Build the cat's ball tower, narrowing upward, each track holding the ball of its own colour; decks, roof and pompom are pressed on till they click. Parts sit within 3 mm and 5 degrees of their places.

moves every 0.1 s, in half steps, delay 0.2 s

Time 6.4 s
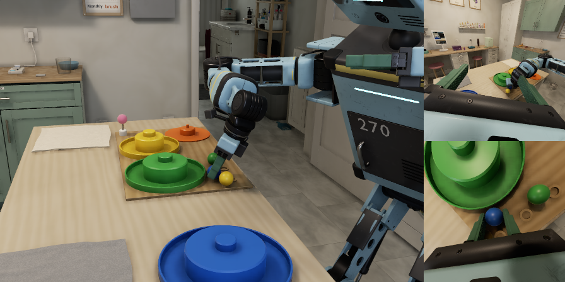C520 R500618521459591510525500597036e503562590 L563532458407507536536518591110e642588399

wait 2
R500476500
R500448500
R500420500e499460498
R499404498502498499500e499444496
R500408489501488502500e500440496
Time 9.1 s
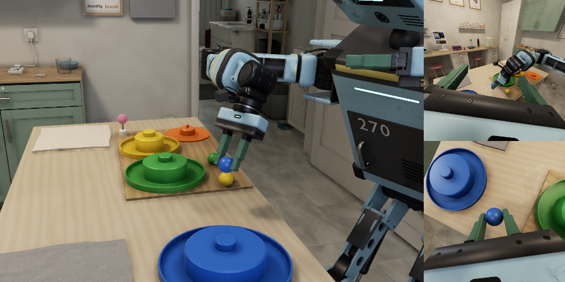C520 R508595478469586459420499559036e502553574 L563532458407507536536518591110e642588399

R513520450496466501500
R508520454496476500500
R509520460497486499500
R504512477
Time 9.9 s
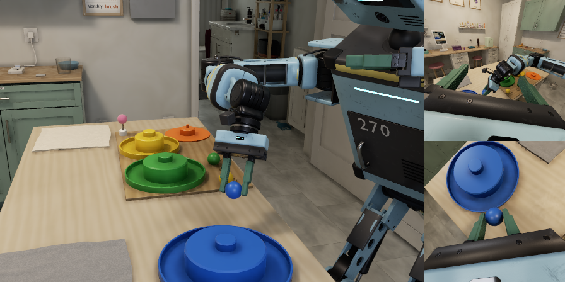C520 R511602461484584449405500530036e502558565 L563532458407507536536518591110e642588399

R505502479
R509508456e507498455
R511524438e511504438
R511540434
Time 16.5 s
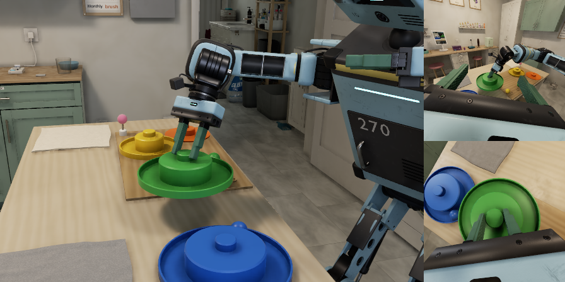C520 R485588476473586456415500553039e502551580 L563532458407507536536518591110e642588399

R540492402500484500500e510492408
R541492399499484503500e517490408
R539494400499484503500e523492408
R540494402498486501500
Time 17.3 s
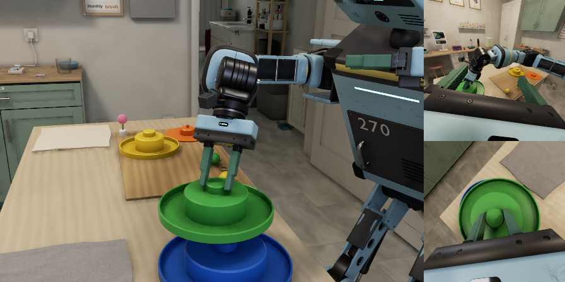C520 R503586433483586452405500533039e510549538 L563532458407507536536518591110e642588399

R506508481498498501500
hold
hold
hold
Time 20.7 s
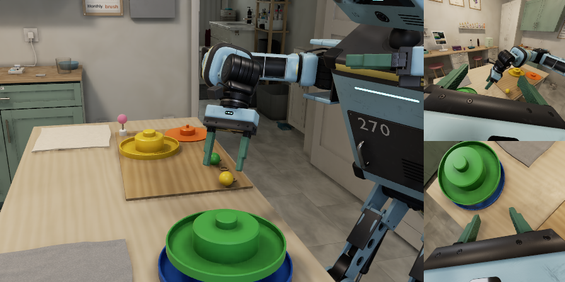C520 R505590471482587454406500535064e502551572 L563531458407507536536518591110e642588399

R495512607504504499500
R496512608504504499500
R498512608502504499500
R498512608502504499500
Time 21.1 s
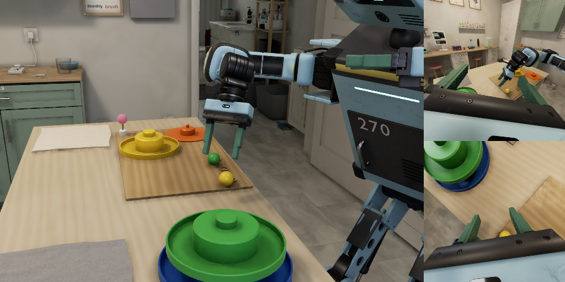C520 R504593495482588455407500538064e504553595 L563532458407507536536518591110e642588399

R497512606504504499500
R494516605
R494518603501504497500
R495526600
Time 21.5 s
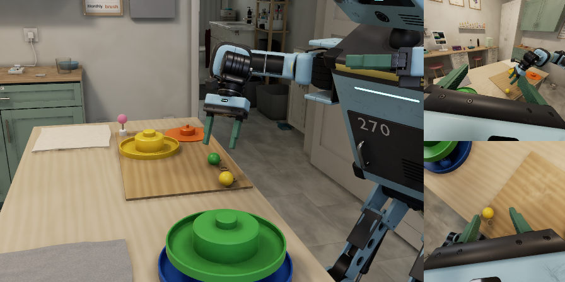C520 R503596519481588457409500541064e515555619 L563532458407507536536518591110e642588399

R497530593502502499500
R497534565
R496532534e528504524
R498520511e509506507
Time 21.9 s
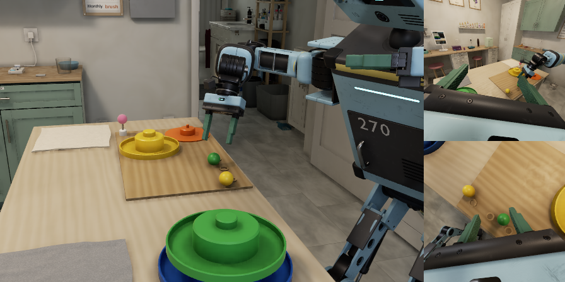C520 R502601541481589458410500543064e532554638 L563532458407507536536518591110e642588399

R499506503e501502502
Re498500501
hold
hold
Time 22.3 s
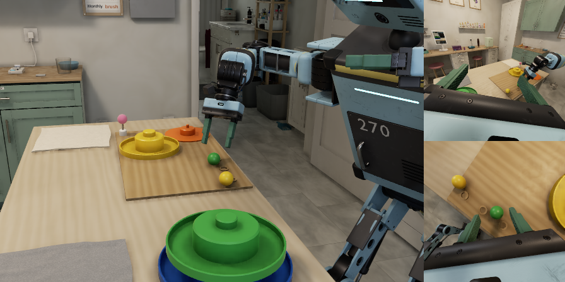C520 R501606545481589459410500543064e536555641 L563532458407508536536518591110e642588399

R497514499
R497530497
R495542493
R495548493
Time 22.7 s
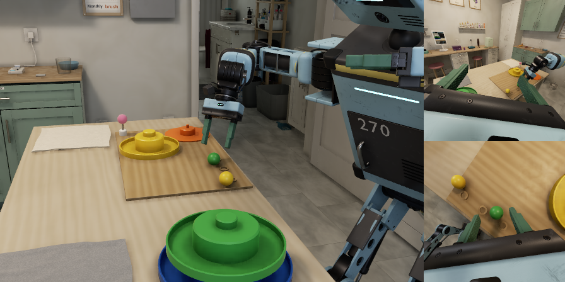C520 R501607545481589459410500543064e536555641 L563532458407507536536518591110e642588399

R496540495
R499526496500502500460
R499514498500502500460
R498506501500500500460
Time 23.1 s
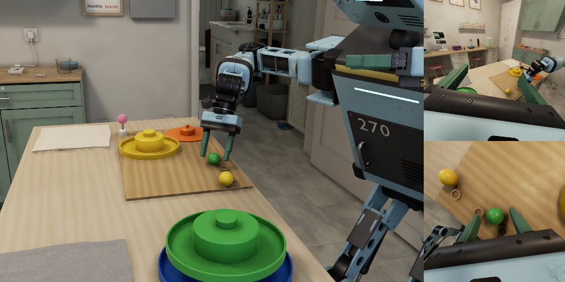C520 R500616544481589459410500543064e533556639 L563532458407507536536518591110e642588399

hold
R500500500
hold
hold
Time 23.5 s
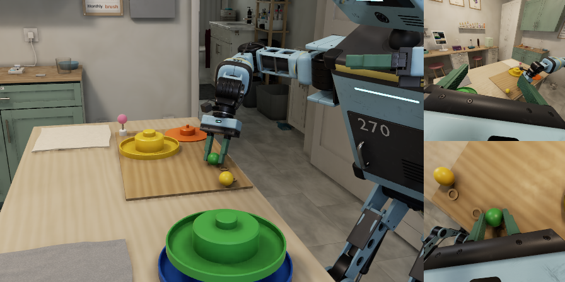C520 R500618544481589459410500543036e533556639 L563532458407507536536518591110e642588399

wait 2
R502480489
R503460473
R507452444500498500500
R510454419498496501500
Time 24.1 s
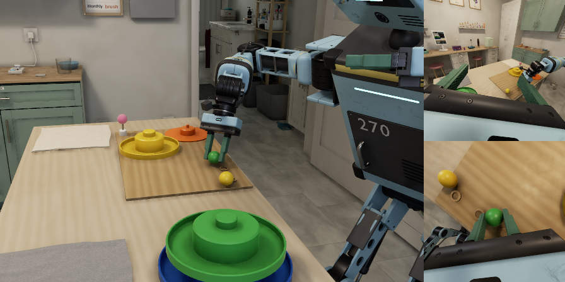C520 R500615542480589459410500543036e532556638 L563532458407507536536518591110e642588399

R509458405497496503500e430496428
R511464400496496501500
R511470400496494501500
R513476399496494501500
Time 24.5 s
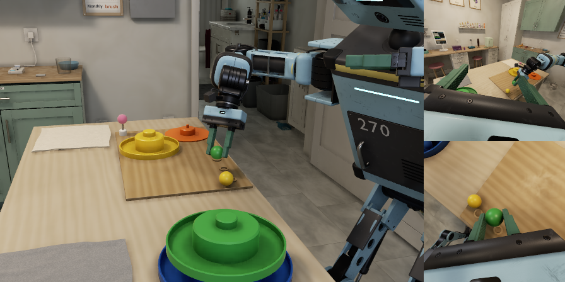C520 R502606527481588458409500541036e521556627 L563532458407507536536518591110e642588399

R513474397496494501500
R513476397496494501500
R511476400494496502500
R511476400495496504500e475486400
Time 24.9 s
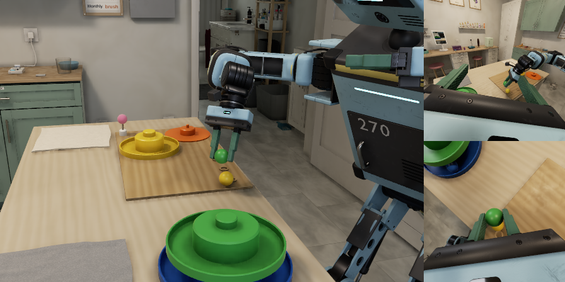C520 R505599501482587454407500537036e508555606 L563532458407507535536518591110e642588399

R513476397497494503500e481486398
R513478397496494501500e489488402
R513480399496494501500e496490403
R511480404496496501500e501490412
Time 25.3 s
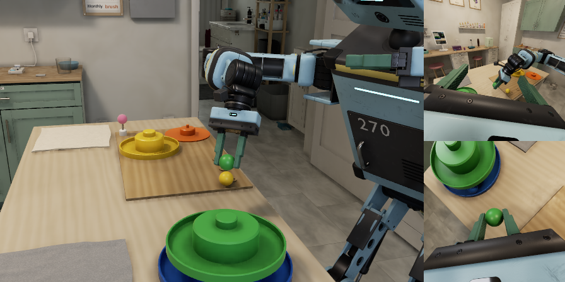C520 R508594478483586451406500533036e502553583 L563532458407507536536518591110e642588399

R509486426496498501500
R505492451
R502498476
hold
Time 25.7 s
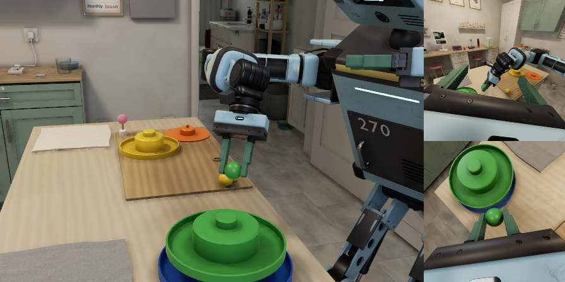C520 R511591460483585449405500531036e502551564 L563532458407507536536518591110e642588399

hold
hold
R503504480
R507508455
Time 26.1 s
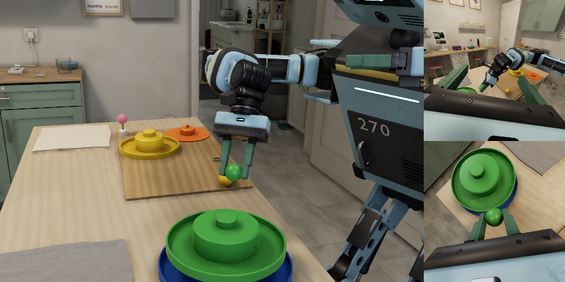C520 R511591458483584449405500531036e503551561 L563532458407507536536518591110e642588399

R508524437
R509540433500498500500
R505556456
R502560482
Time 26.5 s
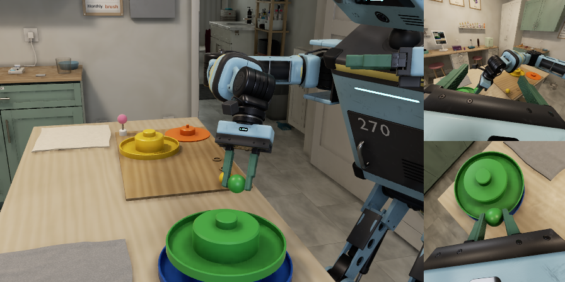C520 R513595448484585449405500530036e504552553 L563532458407507536536518591110e642588399

R499548498
R501530502e500510500
R501514502
R500504500
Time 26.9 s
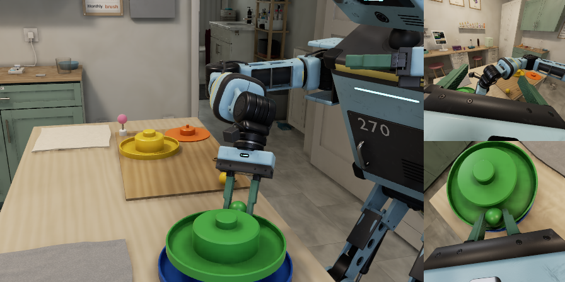C520 R513606444484584449405500530036e506559547 L563532458407507536536518591110e642588399

hold
R500500500
R500500500500500500516
hold
hold
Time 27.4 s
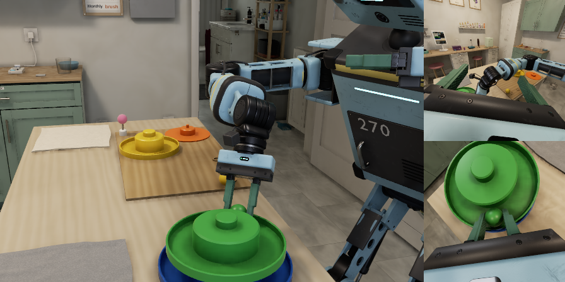C520 R513607444484584449405500530036e506559547 L563532458407507536536518591110e642588399

hold
R501496502
R497480510
R494460524
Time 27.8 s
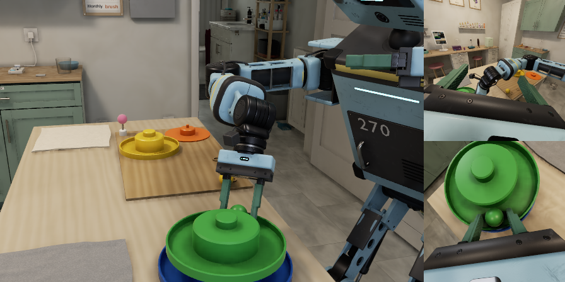C520 R513607444484584449405500530052e506559547 L563532458407507536536518591110e642588399

R482454549500504500500
R469458576500508500512
R459470590500514500500
R456480593502518499500e490484587
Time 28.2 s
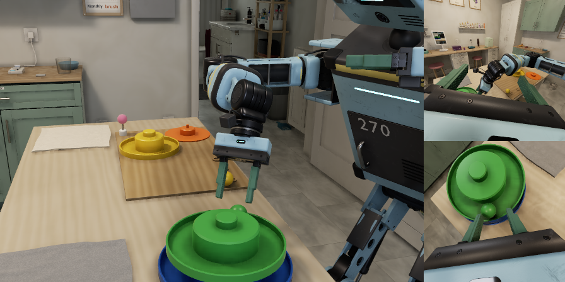C520 R510599452483584449405500532052e504556553 L563532458407507536536518591110e642588399

R454486594502520499500e495484589
R455490596502522499500
R453496597502522499500
R452496595500522500500
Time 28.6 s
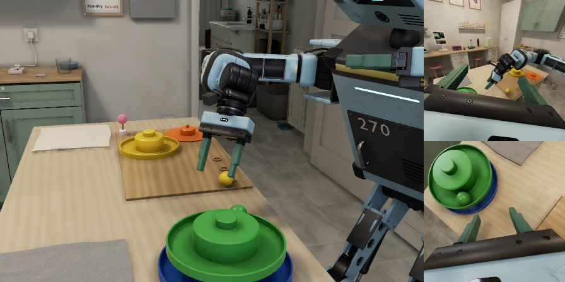C520 R500594473476584452411500545064e502552573 L563532458407507536536518591110e642588399

R453496597500522500500
R453496597502522499500e519498580
R452496595502522499500e524494581
R453494597502522499500e528496575
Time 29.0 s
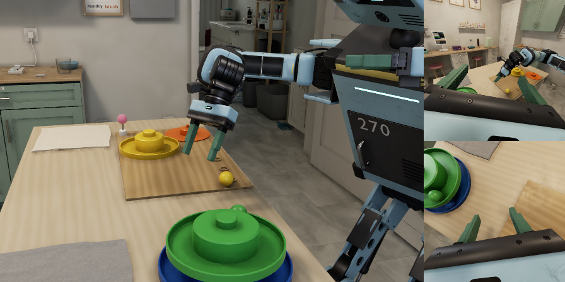C520 R490593494468584457419500559064e504553592 L563532458407507536536518591110e642588399

R453494597500524500500
R454496594500522500500
R453496597502522499500
R453494597502522499500
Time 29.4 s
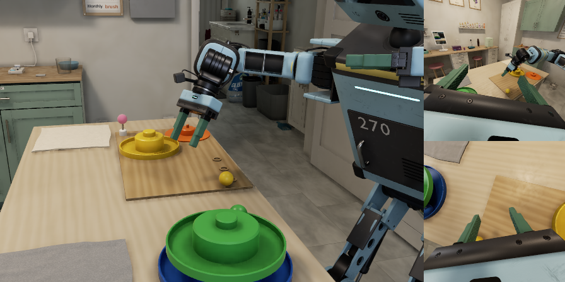C520 R479592515462585463431500572064e510553610 L563532458407507536536518591110e643588399

R455496596500522500500
R453496597500524500500
R453494597500524500500
R453496597502522499500
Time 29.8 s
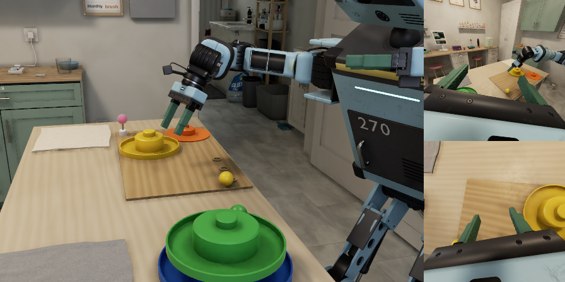C520 R469591537456585470444500583064e518554624 L563532458407507536536518591110e643588399

R453500597502522499500
R452504595500520500500
R453510590500518500500
R457518585500514500500
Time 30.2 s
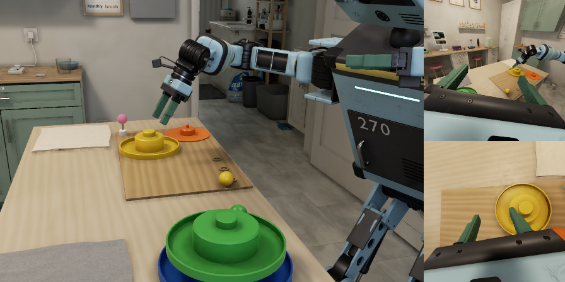C520 R458591558452585479459500591064e526554633 L563532458407507536536518591110e643588399

R467524559500508500500
R480526533
R492516512
hold
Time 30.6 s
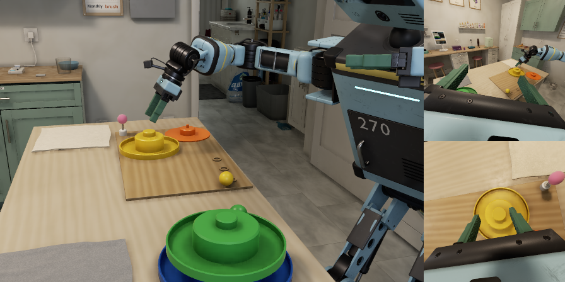C520 R450595574451585482467501594064e531554637 L563532458407507536536518591110e643588399

R500500500
hold
R500502500
R497514499
R496528500
R494538500
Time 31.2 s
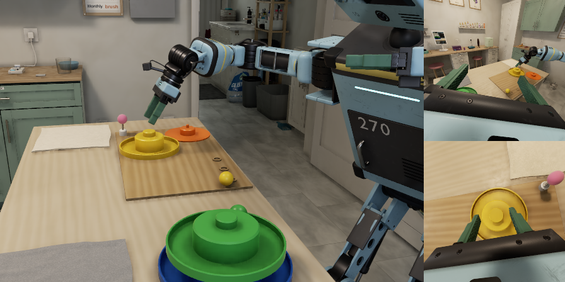C520 R449596575451585483467500594064e531554638 L563532458407507536536518591110e643588399

R494540500
R496534500
R496522500500500500461
R498512501
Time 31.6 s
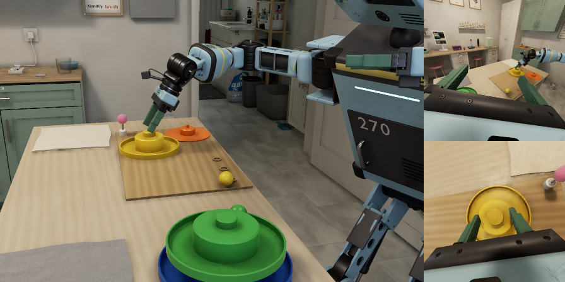C520 R448604575451585483467500594064e531555637 L563532458407507536536518591110e643588399

hold
hold
hold
R504482488
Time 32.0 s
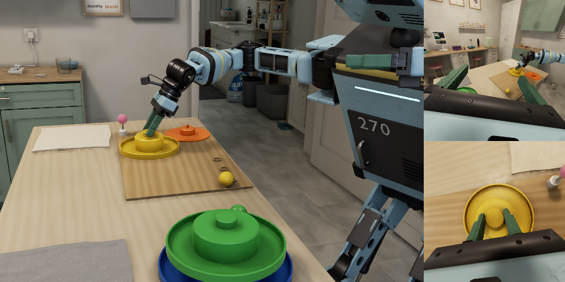C520 R447607575451585483467500594039e530555637 L563532458407507536536518591110e643588399

R510462470
R521452441501496502500
R531454418501492502500
R535460406500488500500
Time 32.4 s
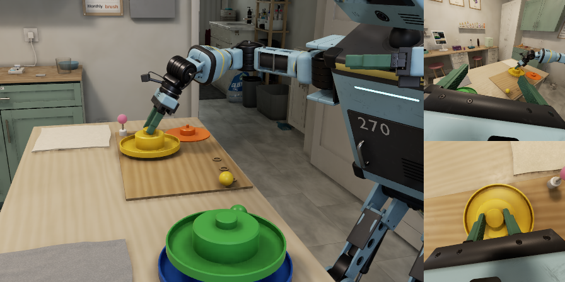C520 R448603572451585483467500594039e529555636 L563532458407507536536518591110e643588399

R536470403500484500500
R537476399500482500500
R537478399500480500500e461498453
R539480398499478498500e461496448
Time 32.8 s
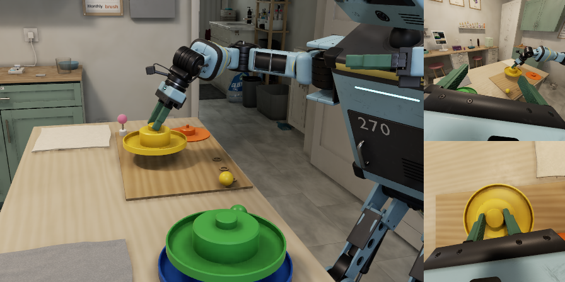C520 R456595552452585479459499591039e523555629 L563532458407507536536518591110e643588399

R539482398499478498500e462494444
R539484398500480500500e461496436
R539480398500480500500e462494429
R539480398500480500500e466492425
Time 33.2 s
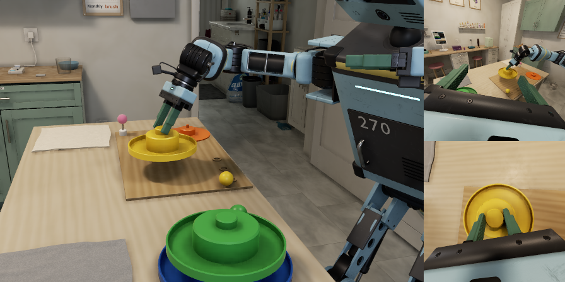C520 R464590530457586472445500583039e514555617 L563532458407507536536518591110e643588400

R539480400498480501500
R539482400500480500500
R539480400500480500500
R539480398498480501500
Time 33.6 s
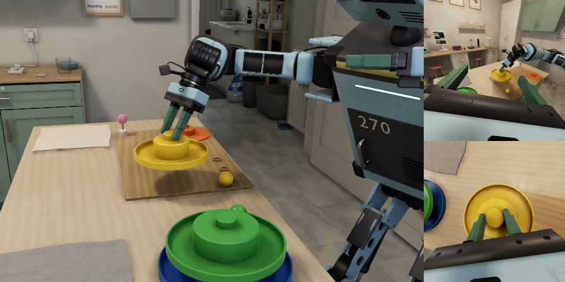C520 R472587510461586466434500575039e506553601 L563532458407507536536518591110e643588400

R539482400498480501500e486488418
R539482400500480500500e491484414
R539480400500480500500e497488412
R539478398498478501500e503484411
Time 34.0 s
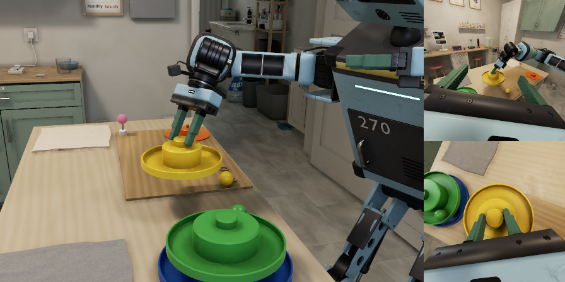C520 R482582484467586460422500563039e502552582 L563532458407507536536518591110e643588399

R539482400500480500500e509488409
R540482402500480500500e514488407
R539484400498480501500
R539484400498480501500
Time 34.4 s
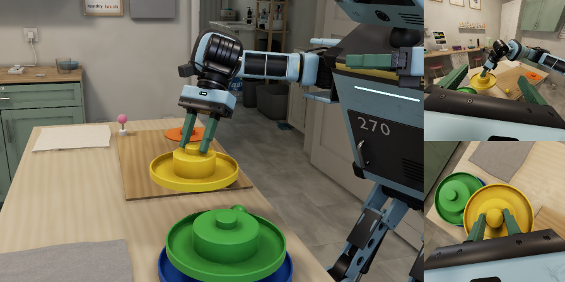C520 R491578462474586456413500550039e503549562 L563531458407507536536518591110e643588399

R539488400500482500500
R539492400498484501500
R536500408498488501500
R524512433
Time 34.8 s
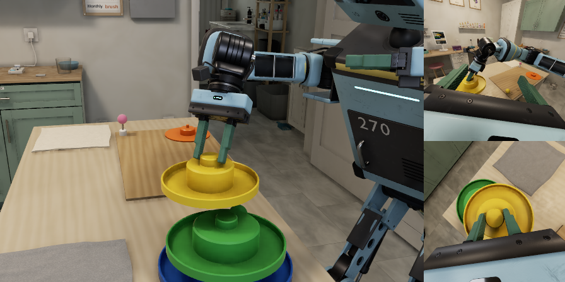C520 R500575440482586453407500536039e509547541 L563532458407507536536518591110e643588399

R515518460
R504514483
hold
hold
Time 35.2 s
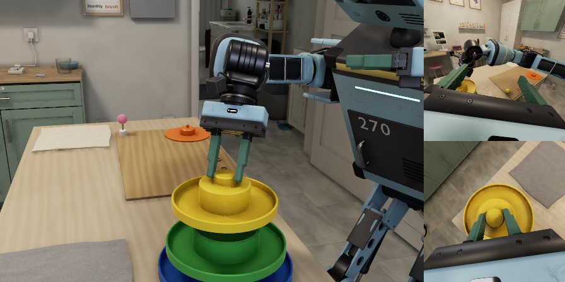C520 R506578424484586451405500531039e517547527 L563532458407507536536518591110e643588399

hold
R504510499
R505520496
R503524497500498500500
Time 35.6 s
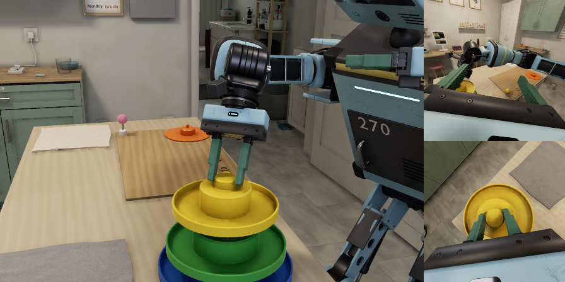C520 R506578424484586451405500531039e517547526 L563532458407507536536518591110e643588399

R501522497
R500522500
R501522502
R501520502
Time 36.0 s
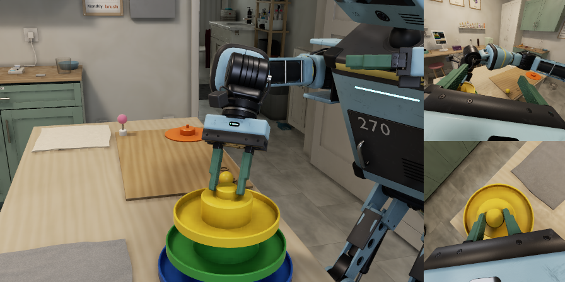C520 R507583423484586451405500530039e517550526 L563532458407507536536518591110e643588399

R500518500
R500518500502500499500
hold
hold
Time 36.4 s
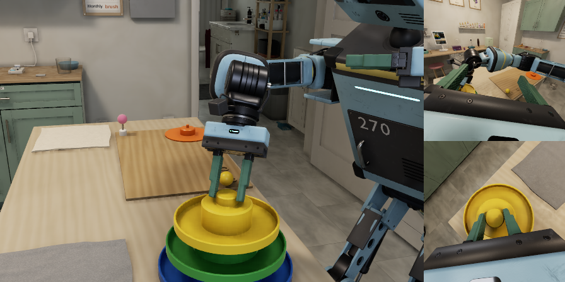C520 R507586423484585450405500530039e516552527 L563531458407507536536518591110e643588399

R501510502
R501502502504500499525
hold
hold
hold
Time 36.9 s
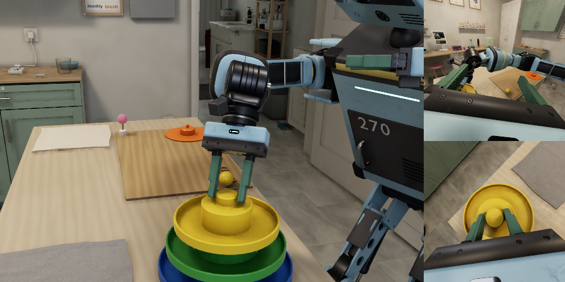C520 R507586423485586451405500530050e516552527 L563532458407507536536518591110e643588399

R501494502
R501478515
R504464533
R503470565
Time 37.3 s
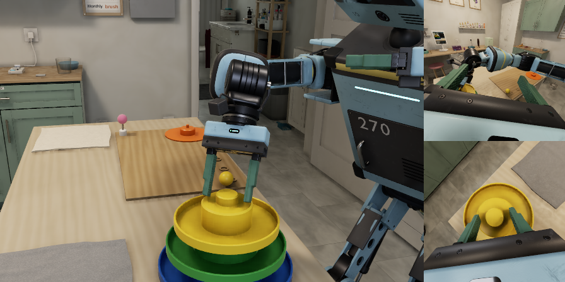C520 R507585424485586451405500530064e517551526 L563532458407507536536518591110e643588399

R504488595
R503504610502502499500
R504516612
R505524609504502499500e472508600
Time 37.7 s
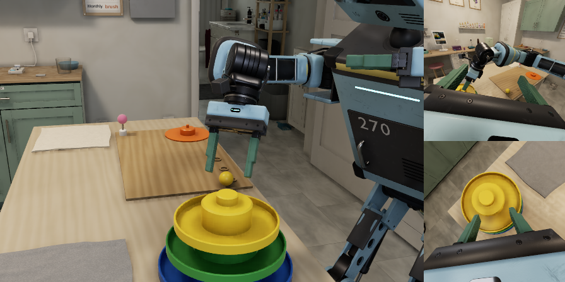C520 R508580440484586451405500531064e509549539 L563532458407507536536518591110e643588399

R504528607
R505528609504500499500
R505530609
R504532607504502499500
